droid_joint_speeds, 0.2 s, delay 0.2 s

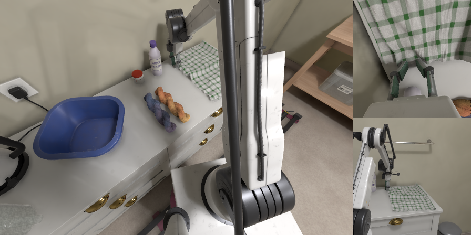R joints -4 42 128 0 90 -113, 753 44 834, 0 0 -100, -90 -44 0, 23. Torso joints 225. Camera 47 186 1386, 51 -11 -86, -21 -98 0

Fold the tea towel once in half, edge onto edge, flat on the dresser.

[0.03, -0.04, -0.12, 0.00, 0.00, 0.68, 0.79, 0.000]
